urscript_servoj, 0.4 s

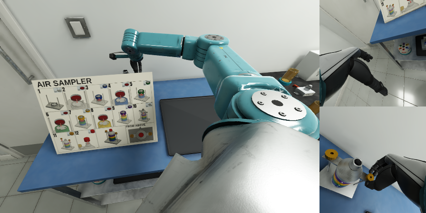R joints 94 61 -86 88 52 -84 80, 573 -465 1001, -1 -1 -100, 62 -78 0, 27, tips 14 25 124, 21 67 125, 4 68 125. L joints 5 10 -12 144 1 -106 16, 364 196 892, -6 0 -100, -100 0 6, 96, tips 15 12 123, 21 -106 124, 4 -106 125. Torso joints 305. Base. Head -53 46. Camera 118 -64 1361, 42 -55 -72, -80 -61 0
servoj([1.6323, 1.0641, -1.5011, 1.5304, 0.9028, -1.4660, 1.3934]) # right
rq_move(184) # right
set_thumb([0.014, 0.025, 0.124]) # right
set_index([0.021, 0.067, 0.125]) # right
set_middle([0.004, 0.068, 0.125]) # right
servoj([0.0806, 0.1737, -0.2171, 2.5111, 0.0089, -1.8581, 0.2788]) # left
rq_move(0) # left
set_thumb([0.015, 0.012, 0.123]) # left
set_index([0.021, -0.106, 0.124]) # left
set_middle([0.004, -0.106, 0.125]) # left
set_torso([0.305])
set_base([0.000, 0.000, 0.0000])
set_head([-0.9191, 0.8005])

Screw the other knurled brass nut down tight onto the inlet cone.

servoj([1.5947, 1.2329, -1.4559, 1.5133, 1.2630, -0.9984, 0.4630]) # right
rq_move(182) # right
set_thumb([0.015, 0.025, 0.124]) # right
set_index([0.021, 0.068, 0.125]) # right
servoj([0.0829, 0.1736, -0.2178, 2.5117, 0.0080, -1.8606, 0.2786]) # left
